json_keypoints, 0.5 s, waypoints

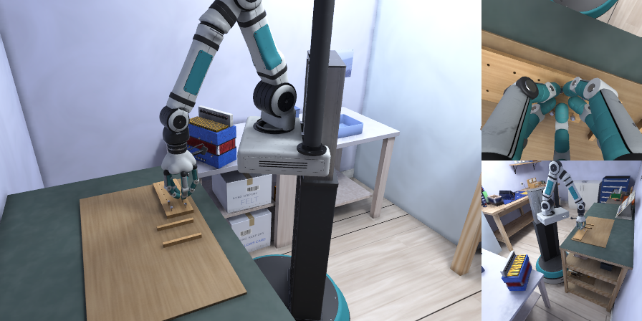R 342 234 907, 0 -1 -100, 9 100 -1, 17, tips 0 -16 146, 16 -5 147, 10 14 147, -10 13 147, -15 -5 147. Base. Camera 38 1203 1510, 10 -89 -44, -99 -11 -1
{"arm": {"points": [343.1, 235.1, 1026.6, 340.9, 216.0, 906.7, 344.1, 252.9, 906.5], "thumb": [0.0, -16.5, 146.2], "index": [15.9, -5.4, 146.8], "middle": [9.9, 13.5, 146.8], "ring": [-9.5, 13.4, 146.9], "little": [-15.3, -4.7, 147.0]}, "base": [0.0, 0.0, 0.000]}

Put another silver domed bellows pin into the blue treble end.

{"arm": {"points": [343.7, 235.1, 1009.4, 341.5, 216.1, 889.5, 344.7, 253.0, 889.4], "index": [15.8, -5.4, 146.8], "ring": [-9.5, 13.3, 146.9], "little": [-15.2, -4.6, 147.0]}, "base": [0.1, 0.1, 0.000]}
